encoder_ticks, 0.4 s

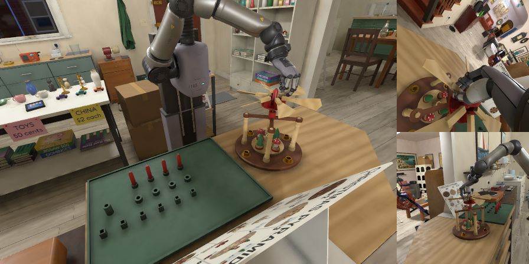R joints 147 -12 55 89 -63 -56 87, 456 169 230, -2 -1 -100, 100 -5 -2, 8, tips 12 26 105, 20 47 106, 5 47 106, -8 35 49. Torso joints 744. Base. Camera 869 -360 485, -76 35 -54, 46 89 -7
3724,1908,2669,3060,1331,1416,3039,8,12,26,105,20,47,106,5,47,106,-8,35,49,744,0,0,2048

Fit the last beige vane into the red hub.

3724,1908,2668,3061,1331,1418,3040,7,13,25,105,20,47,106,5,48,106,-8,35,49,744,0,0,2048
